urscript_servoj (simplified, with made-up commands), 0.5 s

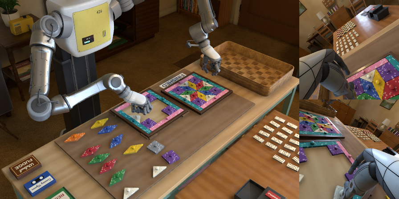R joints 36 42 -61 127 25 -67 54, 524 -42 55, -2 14 -99, 84 54 6, 10, tips 17 32 122, 18 70 124, 7 47 80, -11 43 71. L joints 101 78 -122 104 -117 33 -109, 616 369 142, 0 0 -100, -100 -9 0, 11, tips 17 -32 122, 18 -70 124, 7 -47 80, -11 -44 71. Torso joints 709. Base. Camera 1460 -905 1092, -57 56 -60, 70 71 0
right: servoj([0.6327, 0.7328, -1.0727, 2.2143, 0.4358, -1.1622, 0.9349])
right: rq_move(229)
right: set_thumb([0.017, 0.032, 0.122])
right: set_index([0.018, 0.070, 0.124])
right: set_middle([0.007, 0.047, 0.080])
right: set_ring([-0.011, 0.043, 0.071])
left: servoj([1.7687, 1.3638, -2.1356, 1.8088, -2.0495, 0.5802, -1.9099])
left: rq_move(229)
left: set_thumb([0.017, -0.032, 0.122])
left: set_index([0.018, -0.070, 0.124])
left: set_middle([0.007, -0.047, 0.080])
left: set_ring([-0.011, -0.044, 0.071])
set_torso([0.709])
set_base([0.000, 0.000, 0.0000])

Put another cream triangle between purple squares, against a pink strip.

right: servoj([0.6738, 0.7316, -0.9646, 1.9822, 0.4329, -1.1823, 1.0538])
right: rq_move(230)
right: set_index([0.018, 0.069, 0.124])
right: set_ring([-0.011, 0.043, 0.070])
left: rq_move(228)
left: set_ring([-0.011, -0.044, 0.070])
set_base([0.000, 0.000, -0.0004])
